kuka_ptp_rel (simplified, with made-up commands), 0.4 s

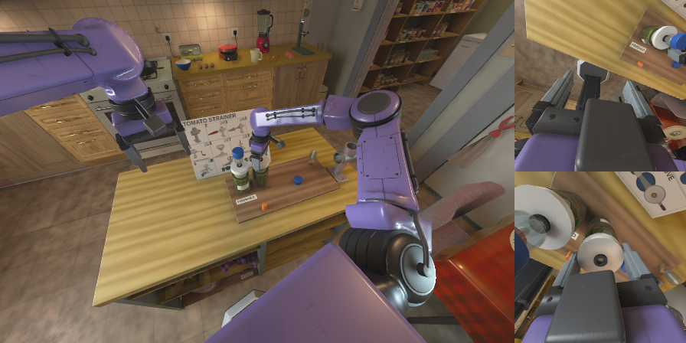R joints 120 48 40 86 -45 -78 12, 554 -339 175, 1 0 -100, 58 -82 0, 77. L joints 150 -5 41 73 14 -97 70, 485 -13 427, 0 0 -100, 0 -100 0, 94. Torso joints 826. Base. Camera 110 -40 719, 55 -35 -76, -54 -84 0

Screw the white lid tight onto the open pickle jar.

R: PTP_REL {A1 4.17, A2 -5.68, A3 -9.53, A4 -0.35, A5 6.48, A6 6.25, A7 42.12}
R: GRIP(66.6)
L: PTP_REL {A1 1.08, A2 0.62, A3 0.17, A4 1.66, A5 -0.29, A6 0.80, A7 -0.09}
